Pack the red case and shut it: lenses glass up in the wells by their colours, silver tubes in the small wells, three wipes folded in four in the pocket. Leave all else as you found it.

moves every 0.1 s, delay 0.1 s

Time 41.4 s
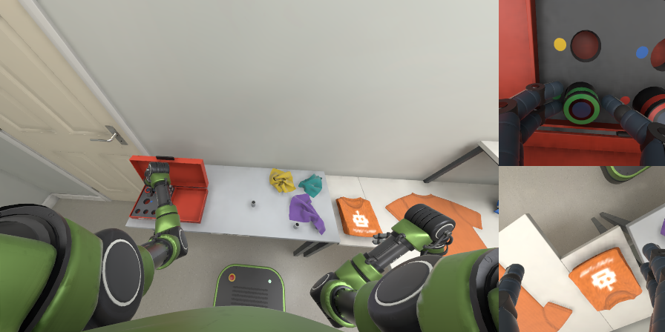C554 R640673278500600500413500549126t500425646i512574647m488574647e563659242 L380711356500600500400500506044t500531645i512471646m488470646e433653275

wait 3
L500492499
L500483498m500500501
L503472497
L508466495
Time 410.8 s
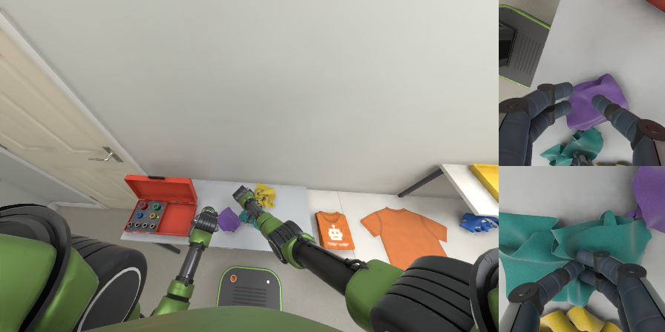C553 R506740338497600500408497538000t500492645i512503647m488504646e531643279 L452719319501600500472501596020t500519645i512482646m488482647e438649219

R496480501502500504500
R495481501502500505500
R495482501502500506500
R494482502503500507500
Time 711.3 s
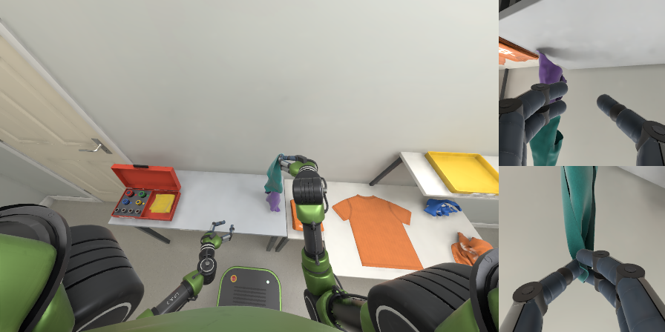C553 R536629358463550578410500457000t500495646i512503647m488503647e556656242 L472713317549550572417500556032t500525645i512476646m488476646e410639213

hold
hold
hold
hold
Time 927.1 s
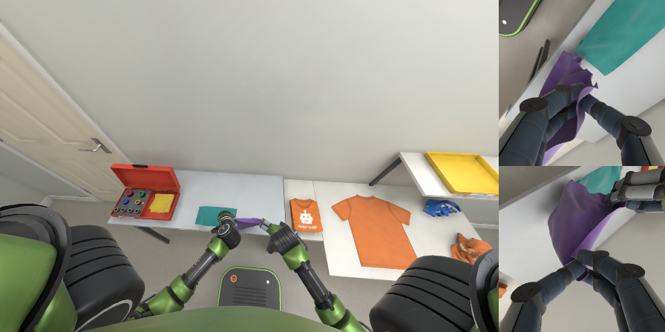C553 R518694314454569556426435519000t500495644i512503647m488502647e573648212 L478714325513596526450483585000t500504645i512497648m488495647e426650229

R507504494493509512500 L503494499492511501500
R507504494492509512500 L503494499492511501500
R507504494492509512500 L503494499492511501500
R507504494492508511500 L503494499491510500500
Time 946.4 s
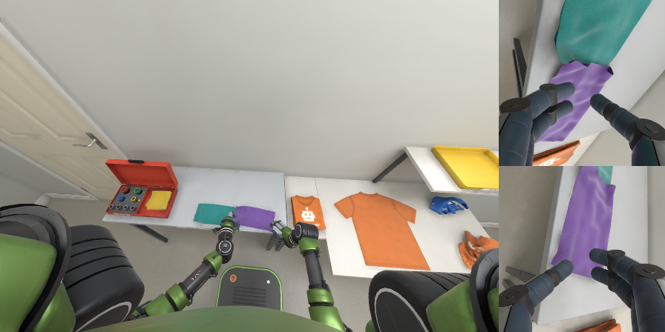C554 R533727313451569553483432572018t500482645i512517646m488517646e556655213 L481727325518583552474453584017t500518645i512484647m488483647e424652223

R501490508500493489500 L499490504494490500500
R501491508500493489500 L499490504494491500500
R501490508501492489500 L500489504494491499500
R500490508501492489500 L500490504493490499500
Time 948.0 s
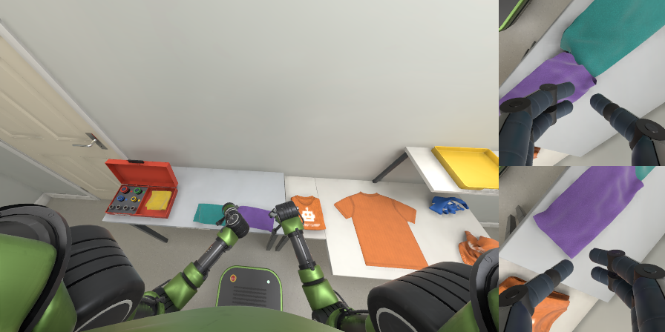C554 R534715323474587543433452557018t500482645i512517646m488517646e560657226 L479715329502595531439477576017t500518645i512484647m488483647e434656233

hold
hold
hold
B500504500
B500516500
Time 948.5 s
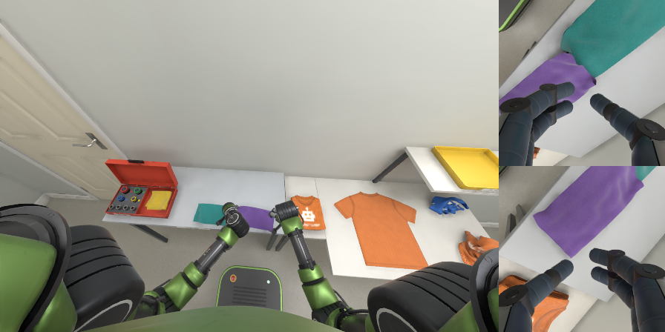C554 R534715323474587543433452557018t500482645i512517646m488517646e559657227 L479715330502595531439477576017t500518645i512484647m488483647e434656233

B500531500
B500543499
B500549499
B500547500
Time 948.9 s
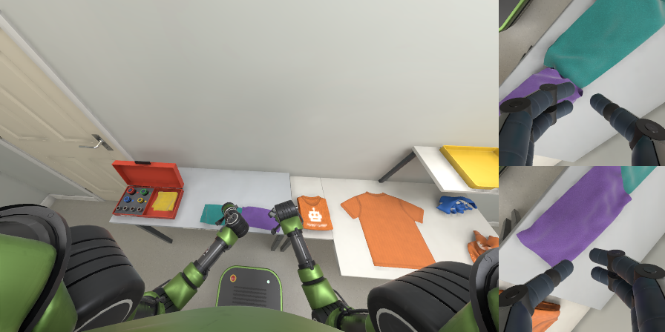C554 R528713324474587543433452557018t500482645i512517646m488517646e554655228 L473713331502595531439477576017t500518645i512484647m488483647e428654234

R500500499 B500539500
B500525500
hold
hold
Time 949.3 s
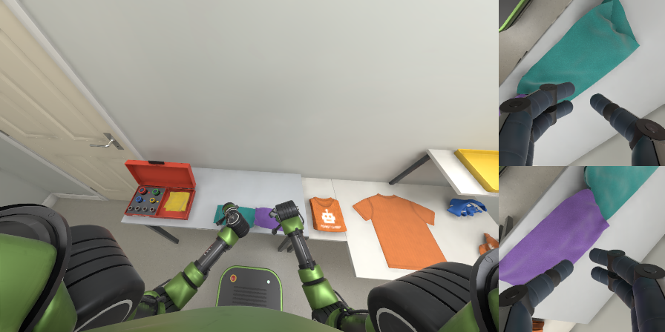C554 R538711325475587542432453556018t500482645i512517646m488517646e566653228 L483711331502595531439477576017t500518645i512484647m488483647e440652234

hold
hold
hold
hold
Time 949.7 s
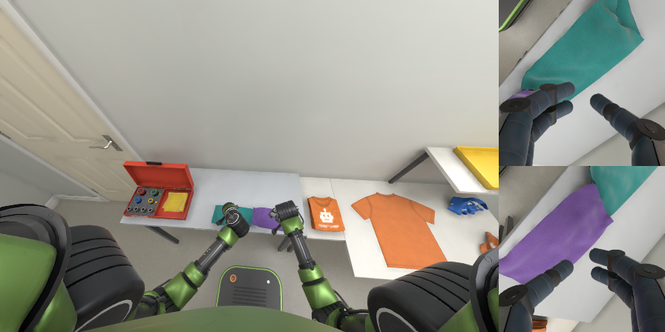C554 R532716324474587543433452557018t500482645i512517646m488517646e556658227 L477716331502595531440477576017t500518645i512484647m488483647e431657234

hold
hold
hold
hold
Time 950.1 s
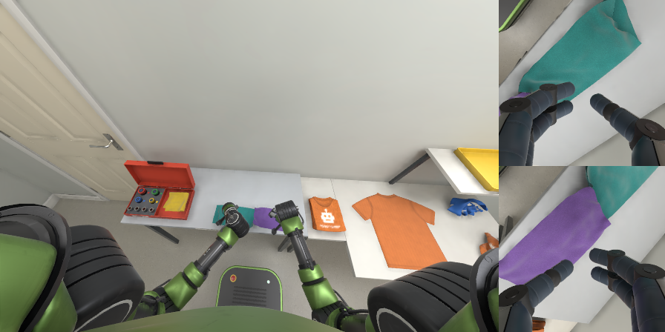C554 R534717323474587543433452557018t500482645i512517646m488517646e560659226 L480717329502595531439477576017t500518645i512484647m488483647e435658233

L501499499
hold
R499498499 L499498499
R499493499e500493500 L499493499e500493500
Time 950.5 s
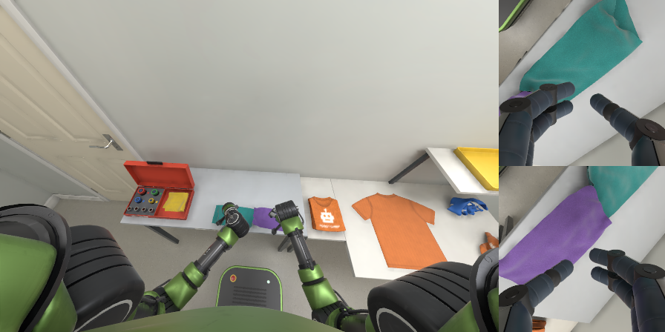C554 R537715325474587542433452557018t500482645i512517646m488517646e563657228 L482715331502595531439477576017t500518645i512484647m488483647e437656234

R500484499e500485500 L500485499e500485500
R500477499e500478500 L500477499e500478500
R500474499e500476500 L500474499e500476500
R500476499e500475500 L500476499e500475500
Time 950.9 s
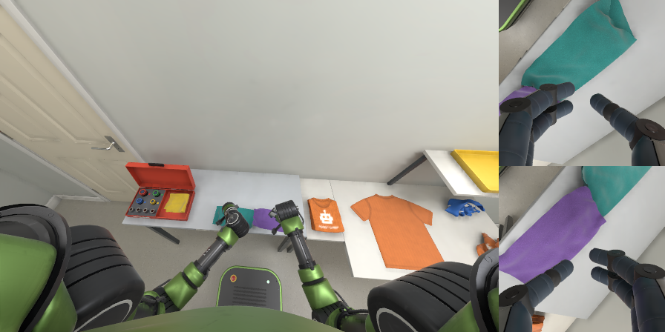C554 R532712324474587543433452557018t500482645i512517646m488517646e557656227 L478712330502595531440477576017t500518645i512484647m488483647e432655234

R500483499e500481500 L500483499e500481500
hold
hold
hold
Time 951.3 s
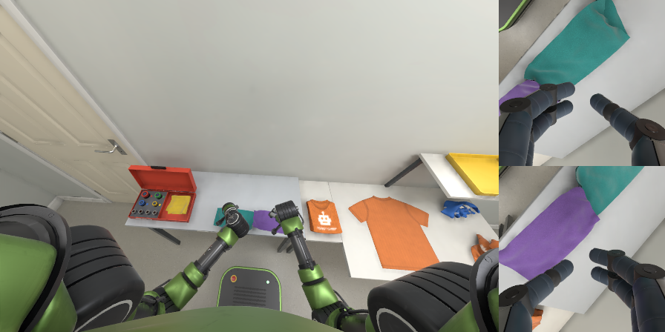C554 R534716323474587543433452557018t500482645i512517646m488517646e559657226 L479716329502595531439477576017t500518645i512484647m488483647e434656232

R501499500500499500500t500496500i500504500m500504500 L500501500499498500500t500503500i500496500m500497500
R501500500500497500500t500488500i500513500m500512500 L500504501498496499500t500511500i500488500m500488500
R502501501499495499500t500482500i500518500m500518500 L499507503497492498500t500518500i500481500m500481500
R503502501499493499500 L499510504497490498500
R504503502498492498500 L499512504496488498500t500509500
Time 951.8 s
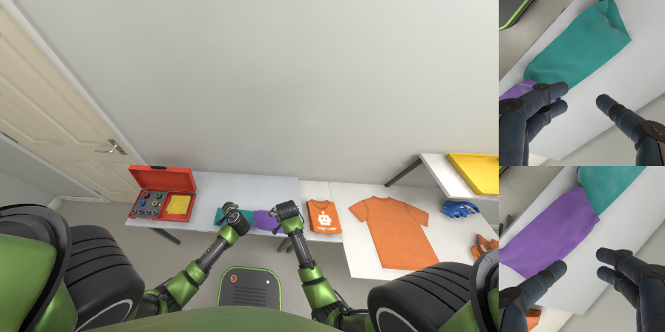C554 R534716323473587541431453554045t500468646i512530646m488530646e559658227 L479717330502596528434480573044t500531646i512470647m488470647e436657235

R505503502498491498500 L499513505495486498500
R505503502498491498500 L499514506494485498500
R505503501498491499500i500501500 L499515506494485498500
R504503502498490499500 L499515506495486498500
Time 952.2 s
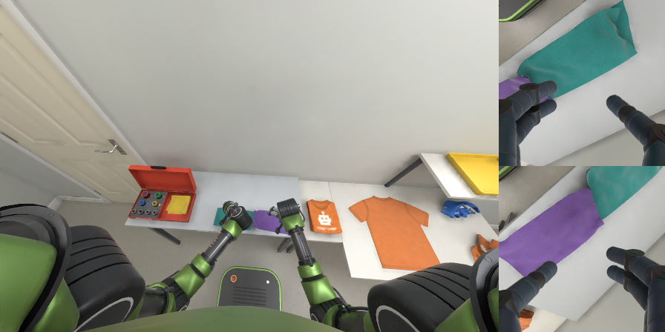C554 R536717324471589536425455548055t500463645i512535646m488535646e558658228 L479722331500597523424485563055t500536645i512464647m488464647e440658239

R504503502499490499500 L498515505495486497500
R504503502499491498500 L498514505495485497500
R504503501498491498500 L498514506494485497500
R503503501498491498500 L499515506494485498500
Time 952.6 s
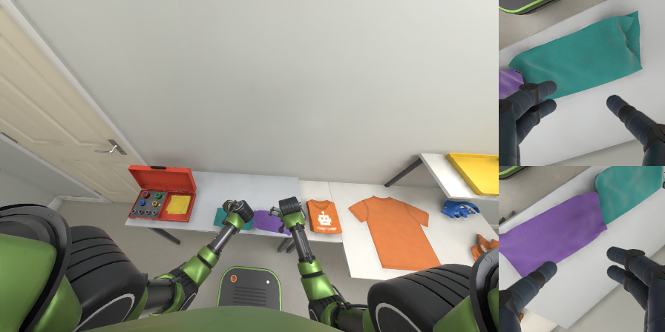C554 R537718325468590531419457540055t500463645i512535646m488536646e558658230 L478728334500599517413491549055t500537645i512464647m488464647e445658245

R503503502498490498500 L499516506494486498500
R504504502498490498500 L499518506494486498500
R504504502498490498500 L499520506494486498500
R504505502498490499500 L498523506495487499500
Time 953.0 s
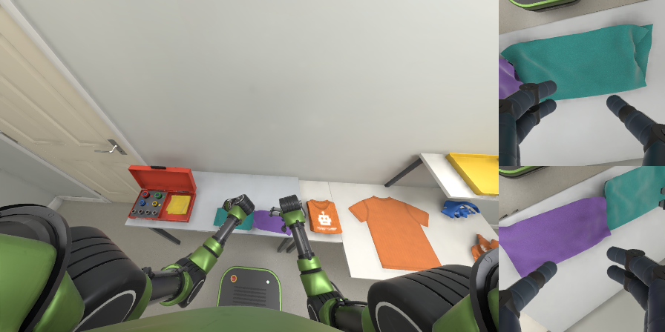C554 R539720326467591523413461530055t500463645i512535646m488536646e557658233 L477735336500600508405498531055t500537645i512464647m488464647e451658256

R503505503498489499500 L499526506495488500500
R503505502499490499500 L499527505495489500500
R502503502499491498500 L500527504495490500500
R502502500 L499524502497493500500
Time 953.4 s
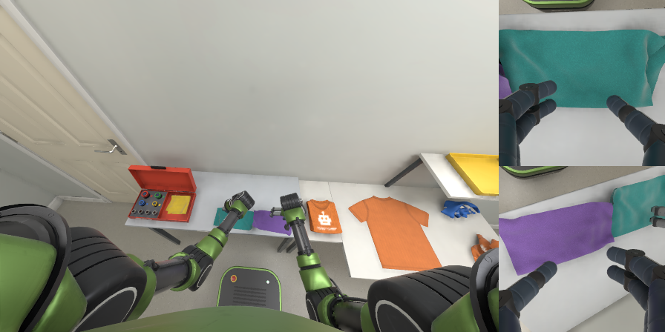C554 R540722327465592517409462519055t500463645i512535646m488536646e556658235 L477744338500600502401500516055t500537645i512464647m488464647e456656265

L499521501
R500500499500499500500 L499516500
L500511499
L500505499
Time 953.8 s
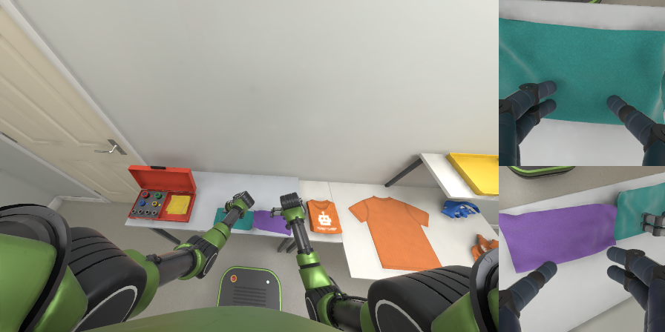C554 R540723326466593515408463516055t500463645i512535646m488536646e556658235 L477752338500600500401500512055t500537645i512464647m488464647e459654270

hold
hold
L500501499
hold
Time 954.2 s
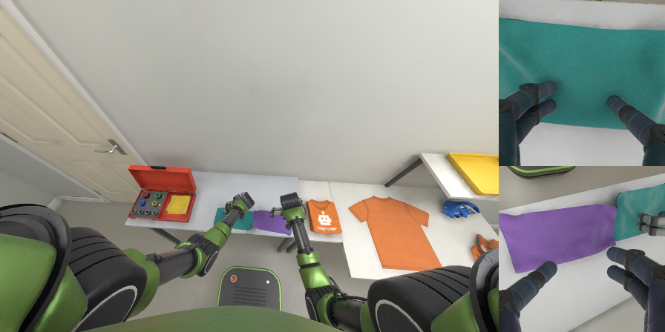C554 R540723327466593515408463516055t500463645i512535646m488536646e556658236 L477753339500600500401500512055t500537645i512464647m488464647e459654270

L500502499500500499500
L499503499
L499503499500500499500
L499503499500500499500
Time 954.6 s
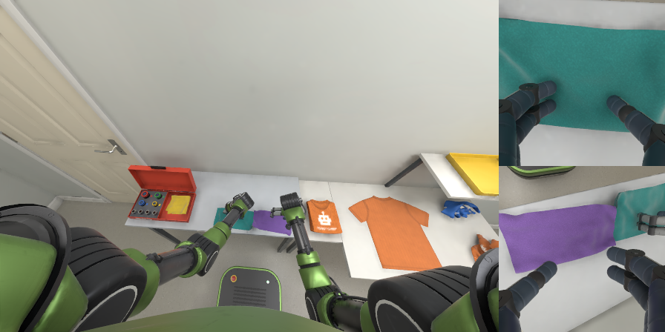C554 R540723327466593515408463516055t500463645i512535646m488536646e556658236 L477754339501600500401501512055t500537645i512464647m488464647e459654271

hold
L499502499500500499500
hold
L500500499
